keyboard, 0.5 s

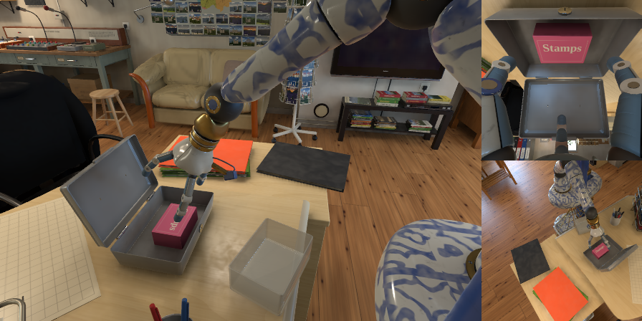R -153 380 515, -48 87 11, -61 -25 -75, 140, tips 0 -79 146, 68 39 147, -67 39 147. Camera 524, 0 51 86, 100 0 0

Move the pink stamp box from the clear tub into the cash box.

> d37 r42 s8
